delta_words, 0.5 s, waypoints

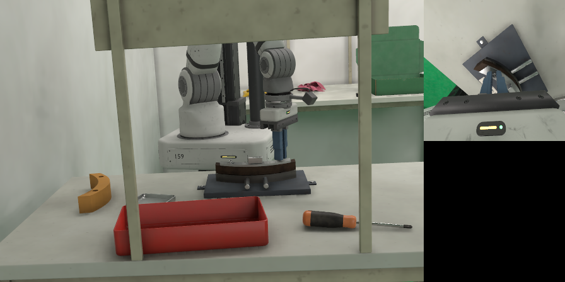R 150 330 1363, 0 100 1, -57 1 -82, 9. Camera 1255, -1 21 98, 100 6 0

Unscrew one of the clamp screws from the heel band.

R right 0 ccw 67 close 9
